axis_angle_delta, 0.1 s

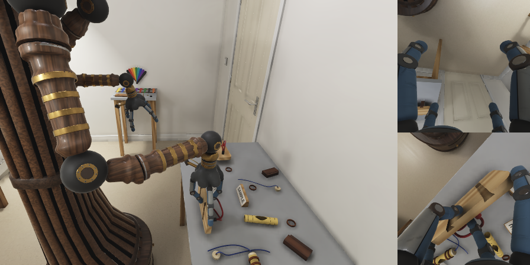R 551 -246 97, 0 -1 -100, 100 -1 0, 13, tips 0 -16 178, 127 0 171, 0 17 179, -121 0 175. L 239 424 190, 23 26 -94, -87 48 -8, 195, tips 0 110 179, 110 0 179, 0 -110 179, -110 0 179. Base. Camera 380 -902 757, 16 88 -45, 99 -15 6

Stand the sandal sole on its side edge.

right position: 0.0 0.0 -0.5; rotation: 0.58 -0.81 0.00 0.7; gripper: 0.0; thumb: 0.0 2.4 -1.6; index: -0.9 0.0 0.5; middle: 0.0 -3.4 -2.5; ring: 0.4 0.0 0.2
left position: 0.1 0.0 0.0; middle: 0.0 0.0 0.0
base: 0.0 0.0 0.0
